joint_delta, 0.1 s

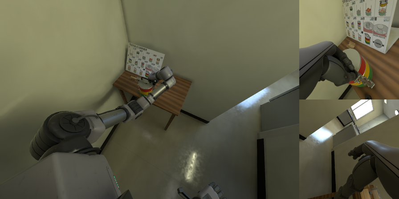R joints -29 12 132 159 53 -170, 363 -267 156, 26 -40 -88, 96 2 27, 96, tips 15 -12 123, 26 105 124, 5 106 125, -16 106 122, -40 102 103. L joints 34 13 64 -26 -99 88, 552 492 212, 1 0 -100, 16 -99 0, 6, tips 15 -36 124, 21 -57 125, 5 -57 125, -11 -40 66, -27 -38 59. Torso joints 587. Base. Head 55 60. Camera 198 55 883, 28 41 -87, 82 -57 0

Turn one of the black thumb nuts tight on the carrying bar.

R498503501501501502500t500500500 L428519606550574338501t500500500i500499500m500499500r500500500l500500500 B500500500
